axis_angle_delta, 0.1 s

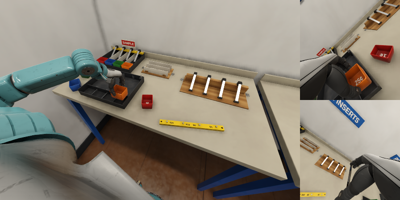R 511 13 487, 0 0 -100, 100 0 0, 96, tips 15 -12 123, 21 106 124, 4 106 125. L 404 439 102, 0 0 -100, -97 -23 0, 54, tips 15 -11 124, 21 -79 125, 4 -80 125. Base. Camera 139 47 487, 56 40 -72, 58 -81 0

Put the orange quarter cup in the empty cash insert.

right position: 0.0 0.0 0.0
left position: -0.1 0.1 -0.1; rotation: 0.37 0.93 -0.04 0.4; gripper: 3.9; thumb: 0.1 -1.1 -0.1; index: 0.0 0.7 -0.1; middle: 0.0 0.4 -0.1
base: 0.0 0.0 0.0
